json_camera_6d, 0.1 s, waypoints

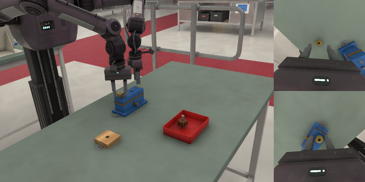R -74 11 1072, 6 91 42, -100 5 4, 37. L 1 -60 1297, 6 91 42, 19 40 -90, 54. Base. Camera 552, -6 -91 -42
{"right": {"position": [-0.074, 0.011, 1.072], "rotation": [-0.013, 0.418, -0.908, -0.998, 0.050, 0.037], "gripper": 0.037}, "left": {"position": [0.001, -0.060, 1.297], "rotation": [0.980, -0.136, 0.145, 0.188, 0.401, -0.896], "gripper": 0.054}, "base": [0.000, 0.000, 0.000]}

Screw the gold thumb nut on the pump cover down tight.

{"right": {"position": [-0.073, 0.011, 1.072], "rotation": [0.442, 0.349, -0.827, -0.895, 0.233, -0.380], "gripper": 0.037}, "left": {"position": [0.001, -0.060, 1.298], "rotation": [0.981, -0.134, 0.141, 0.184, 0.402, -0.897], "gripper": 0.054}, "base": [0.000, -0.001, 0.000]}
